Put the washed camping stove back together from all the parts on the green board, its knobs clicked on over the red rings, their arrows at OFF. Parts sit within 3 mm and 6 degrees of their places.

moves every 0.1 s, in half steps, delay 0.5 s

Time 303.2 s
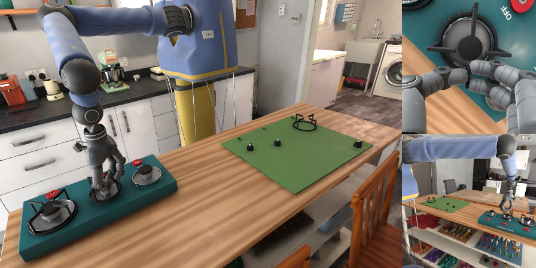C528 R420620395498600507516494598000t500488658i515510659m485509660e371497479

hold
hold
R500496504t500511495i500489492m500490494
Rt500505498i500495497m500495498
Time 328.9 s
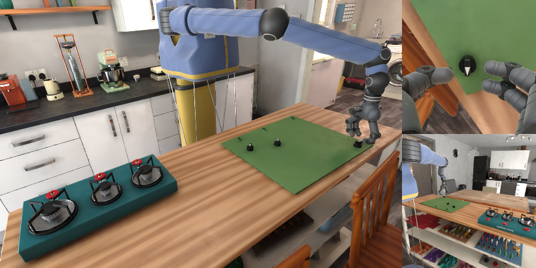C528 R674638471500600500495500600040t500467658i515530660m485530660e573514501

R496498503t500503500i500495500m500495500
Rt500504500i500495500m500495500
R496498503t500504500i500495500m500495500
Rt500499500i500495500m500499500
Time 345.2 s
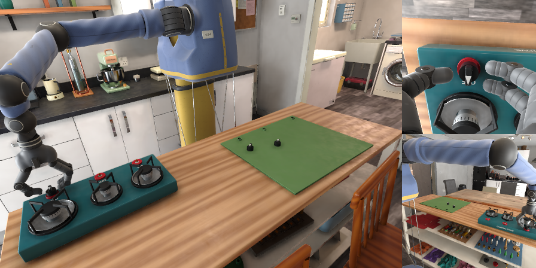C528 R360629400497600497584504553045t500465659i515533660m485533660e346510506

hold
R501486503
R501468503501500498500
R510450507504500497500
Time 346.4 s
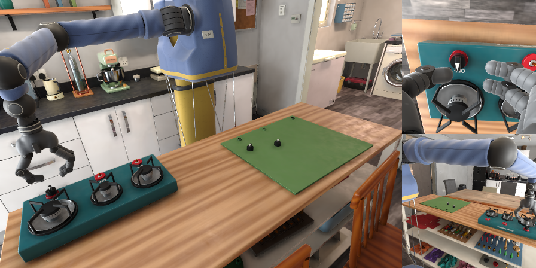C528 R367616404499600499584501554045t500465659i515533660m485533660e344510509

R597500561503476499500
R599498557503476499500
R598498555502478496500
R599498553502476496500
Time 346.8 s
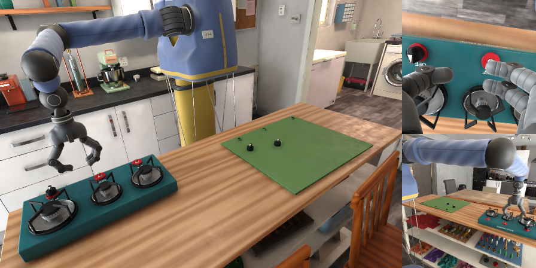C528 R386616416499600499579501562045t500465659i515533660m485533660e341511513

R599498553501476498500
R602498552503476499500
R602498552503476499500
R601498549501478498500
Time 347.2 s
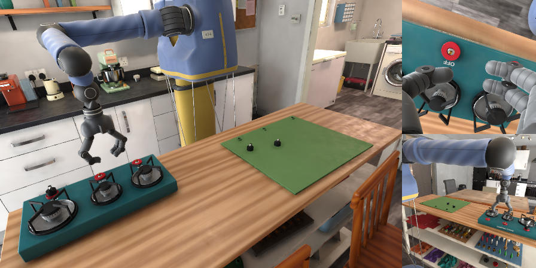C528 R406616428499600499567501574045t500465659i515533660m485533660e342511512

R602496547501478498500
R602496547501476498500
R601496545501476498500
R601498543503478499500
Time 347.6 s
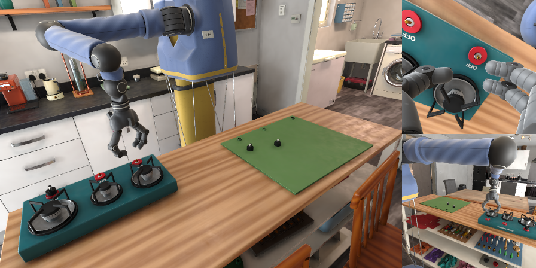C528 R427616438499600499553501585045t500465659i515533660m485533660e345509506

R602498541503478499500
R602496541501476498500
R602496541501476498500
R604496537501478498500
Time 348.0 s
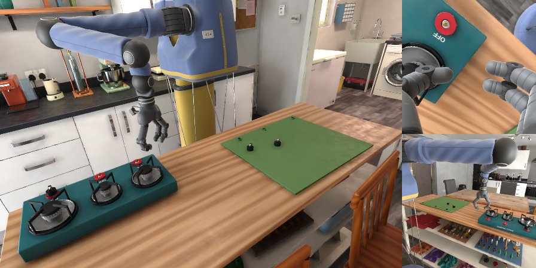C528 R449616448500600499538501593045t500465659i515533660m485533660e354507495

R605498536500478500500e598444431
R603498535500476500500e605434432
R614494535500474500500e616446430
R615494534500476500500e609476441
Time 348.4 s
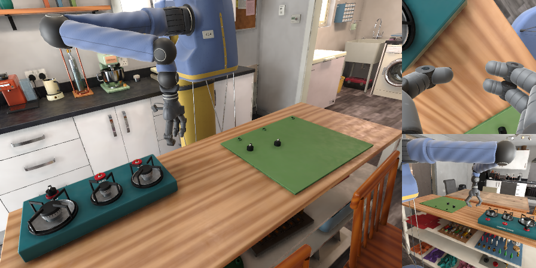C528 R471616457500600500521500598045t500465659i515533660m485533660e368505481

R605498531501478498500e601496454
R603496530501476498500e603492458
R604496528501476498500e608492462
R606496527501478498500e610494467
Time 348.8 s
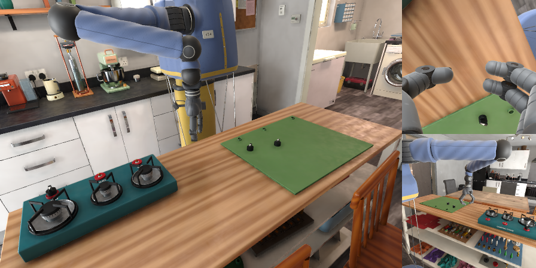C528 R493616464500600500504500600045t500465659i515533660m485533660e388498466

R607498526501478498500e607498473
R607498526498476499500e612500477
R608496524498476499500e608500482
R608496524501478498500e609500489
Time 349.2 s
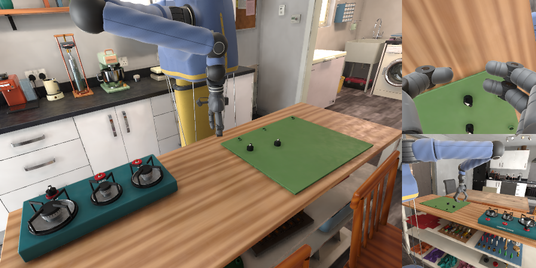C528 R515616470499600500487500599045t500465659i515533660m485533660e414493454

R606496523501478498500e606500494
R605498520499478497500e600502498
R605498520498478499500e605504502
R606502518500482500500e601504505
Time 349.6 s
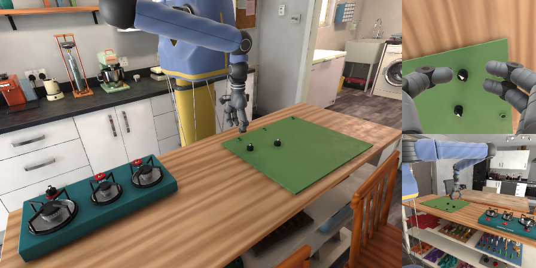C528 R538616475499600500470500595045t500465659i515533660m485533660e440492448

R606510519501484498500
R588534515499490497500
R566562511498494499500
R539578507
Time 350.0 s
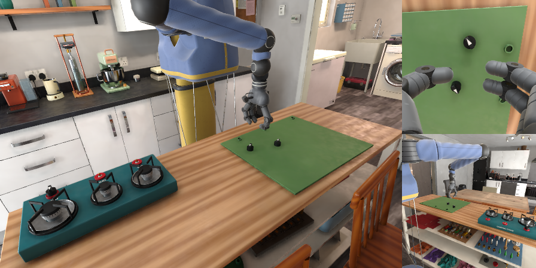C528 R561616479500600500455500589045t500465659i515533660m485533660e464491446

R518572504499498497500e522546501
R504552502e504536500
R498534504e499526497
R496518503
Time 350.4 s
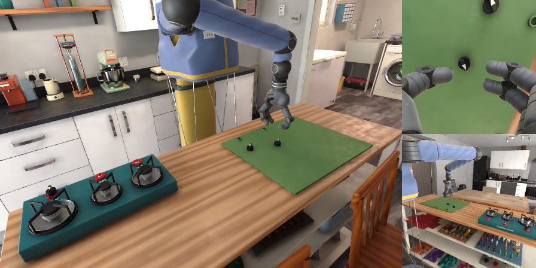C528 R582621482499600500446500584045t500465659i515533660m485533660e486493448

R501502503
hold
hold
Rt500499500i500499500m500499500
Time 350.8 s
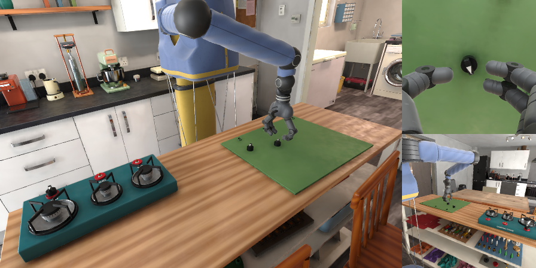C528 R586635483500600500445500583045t500465659i515533660m485533660e494503449

R499504502t500503500i500495500m500495500
R501510503
R501518503i500495500m500495500
R502522501t500506500i500495500m500495500
R502518501i500495500m500495500
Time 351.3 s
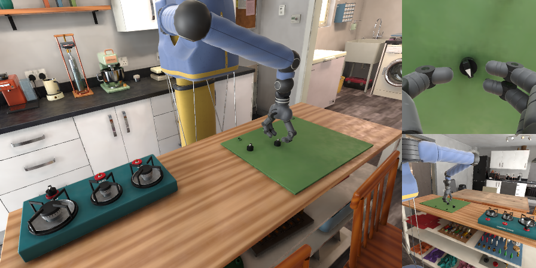C528 R585637483500600500445500584045t500465659i515533660m485533660e494505449

R501510503i500495500m500495500
Rt500503500i500495500m500495500
Rt500503500i500495500m500495500
Rt500504500i500495500m500495500
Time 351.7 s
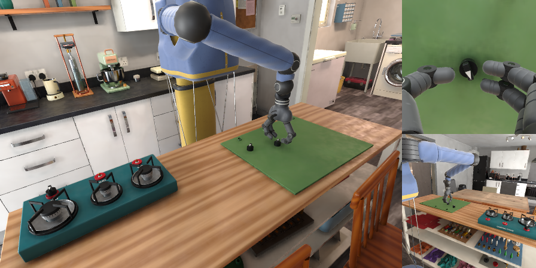C528 R585639483500600500445500584038t500468659i515528660m485528660e494506449

Rt500504499i500495500m500495500
Rt500500499i500495500m500498500
Rt500501498i500499499m500498499
Rt500504498i500498498m500497498
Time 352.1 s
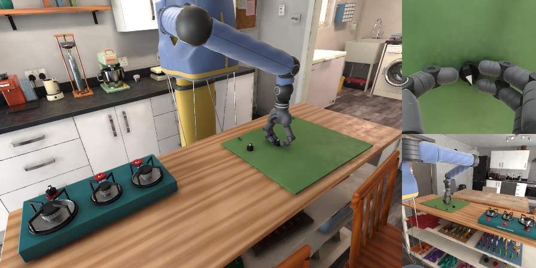C528 R586643483500600500445500584026t500473659i515522660m485522660e495508449

Rt500503498i500500498m500498498
hold
Ri500499499
Rt500503499m500497499
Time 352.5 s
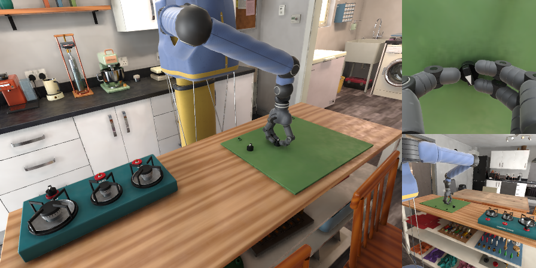C528 R586642483500600500445500584020t500476659i515517661m485518661e495508449

R501496503t500505499i500497500m500496499
R501492503
R499476502
R496458503i500496498m500495498
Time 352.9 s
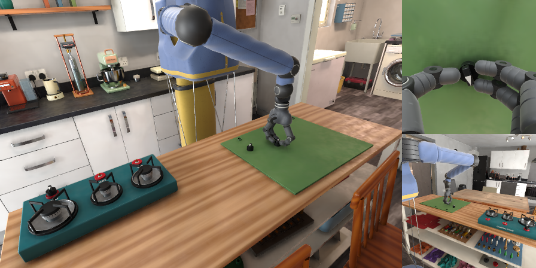C528 R586643483500600500445500584020t500476658i515518660m485518660e495508449

R486436502500502500500
R468422503500506500500e461448493
R437426497500512500500e434450489
R413438497500518500500t500506497m500494497e407466487
R399454495500524500500i500495498e391480489
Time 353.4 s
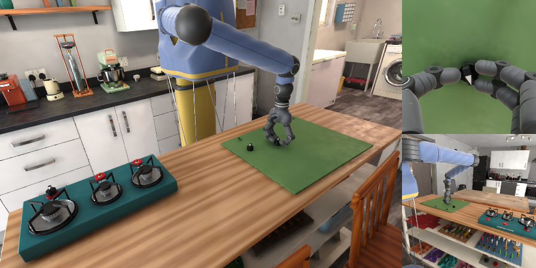C528 R585641483500600500445500584019t500476659i515518661m485518661e494507449

R390470495499530502500e389492492
R390476491499534502500e389492497
R391488491499534502500e387500500
R390496491501534503500e378508505
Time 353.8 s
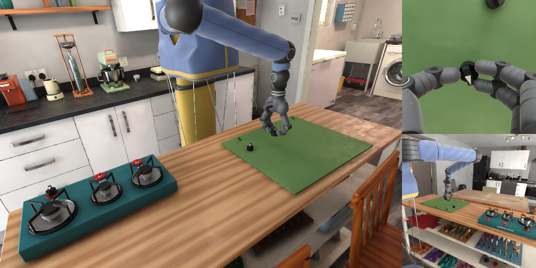C528 R576625482501600500450501587019t500476659i515518660m485518661e479495447

R388496490502534501500e377506513
R387498487500534500500t500505498i500496498m500495498e376504520
R390496486499534502500
R390498484499534502500
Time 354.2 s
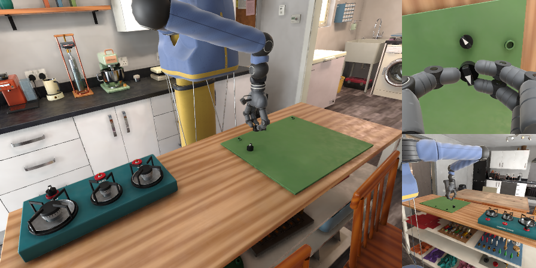C528 R555619480501600499468502595019t500476659i515518660m485518660e461494446

R389498482499534502500t500505497
R390498480499534502500
R391496478499534502500e374506552
R392496476499534502500e378506558
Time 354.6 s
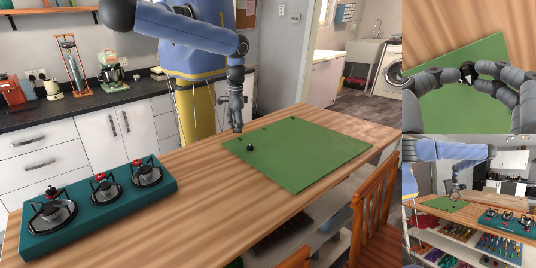C528 R528619476501600498496502600019t500476659i515517660m485518661e429495449

R393496474499534502500e382514564
R394498473499534502500e384514569
R394498471497534501500
R394498466497534501500
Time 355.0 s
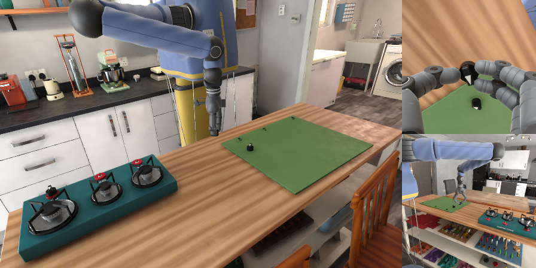C528 R507619472501600498518502598019t500476659i515517660m485518661e408497456

R395498464499534502500
R396496463499534502500
R399496462499534502500m500495497
R398498459499534502500
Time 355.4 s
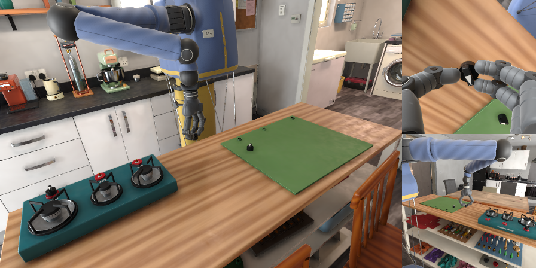C528 R484619466500600498543502590019t500476659i515517660m485518661e383499470

R399498457496534503500
R399498455496534503500
R400496454499534502500t500506497m500494497
R402496450499534502500i500495498
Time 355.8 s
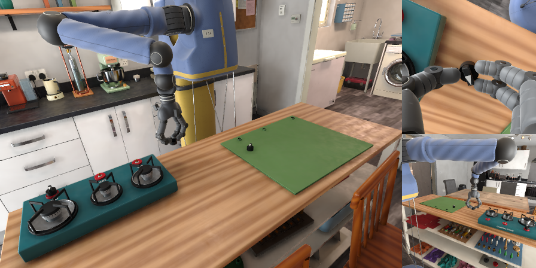C528 R461619458500600498564502577019t500476659i515517660m485518661e362503486

R403498448498534504500t500507497
R404498446496532503500e479514535
R404500446496530503500e485514528
R406502445499524502500i500495497e489510519
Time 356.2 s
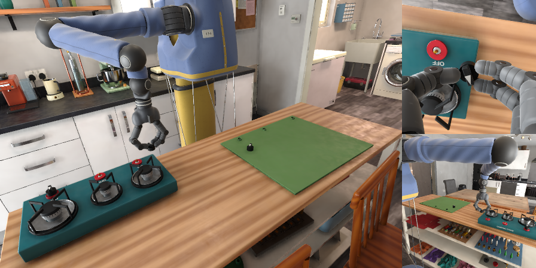C528 R439619448499600497581503558019t500476659i515517660m485518660e350507501

R411504445499518502500
R424512454499510502500
R444514465496504503500
R469516481
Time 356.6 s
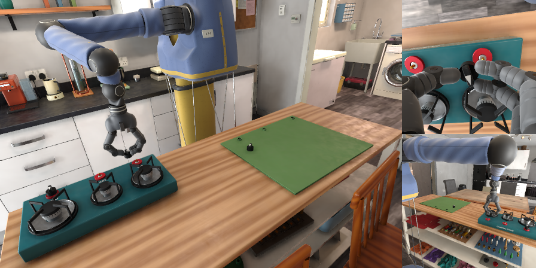C528 R418619436497600498593503536019t500476659i515517660m485518660e343509510

R491516496
R501510503t500506497i500496498
Rt500505498m500495498
hold
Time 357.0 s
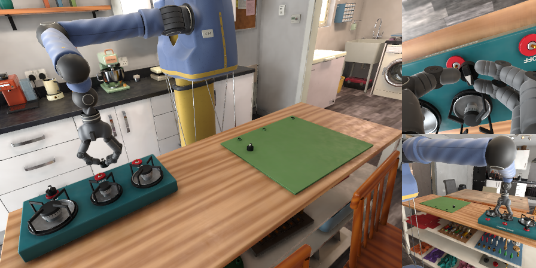C528 R399621425497600499597503523019t500476659i515517660m485518660e342510512

hold
hold
R503498504500502500500
R504500502
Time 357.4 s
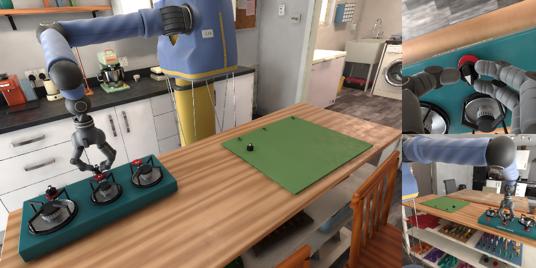C528 R394625422496600498597504522019t500476659i515517660m485518660e342510512

R502504501
R501506503
R500508504
R500508504
R501508503
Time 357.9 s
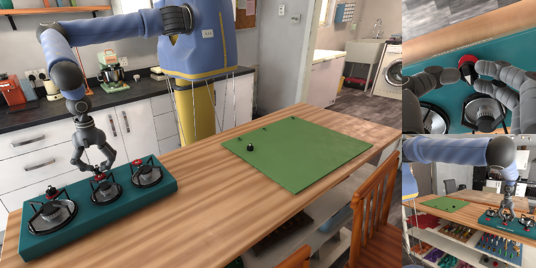C528 R395625422496600498598504522019t500476659i515517660m485518660e342510512

R501508503
hold
R501496503
Rt500506497
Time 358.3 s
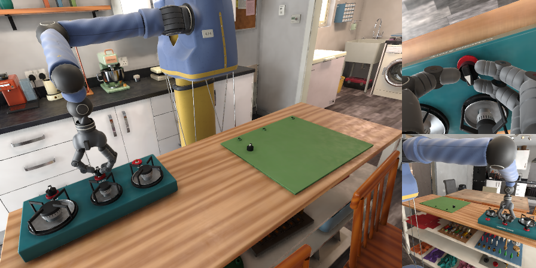C528 R395628422496600498598504521019t500476659i515517660m485518660e342510511

hold
hold
hold
hold
R501502503
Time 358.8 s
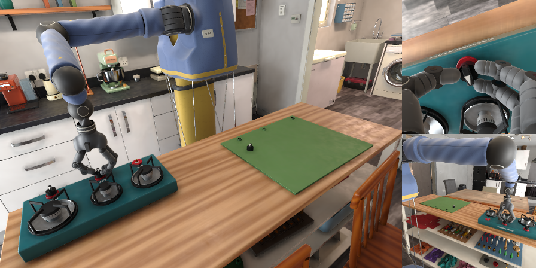C528 R395629422496600498598504521019t500476659i515517660m485518660e343510511

R501506503t500509495i500494497m500492496
R501512503t500513494i500491496m500490495
R501518503t500514493i500490496m500489495
R500520504i500490495
R501520503t500515493
R499520502i500490496
R499520502
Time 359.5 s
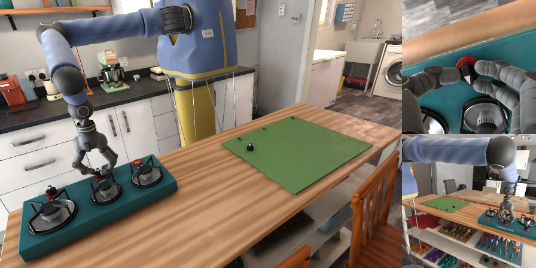C528 R395629422496600497598504521019t500476659i515517660m485518660e343510511

hold
hold
R501514503t500513495i500491497m500491497
R501508503t500512496i500492498m500492497
R501502503t500510496i500493498
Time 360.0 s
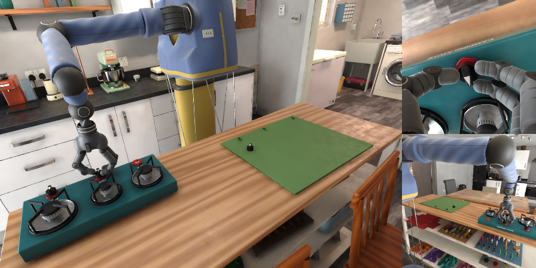C528 R395630422496600497598504521020t500475658i515517658m485517659e343509510

R501496503t500510497i500494498m500493498
R501494503t500509497i500494498
R501494503m500494498
Rt500508497
hold
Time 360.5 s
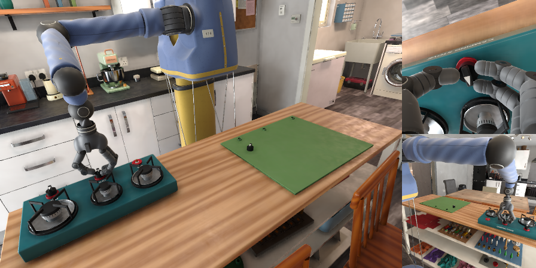C528 R395630422496600497598504521019t500475658i515517659m485518659e343510510

Rt500505497i500496498m500495498
hold
R501494503
R501492503
R501490503
Rt500506497i500495498
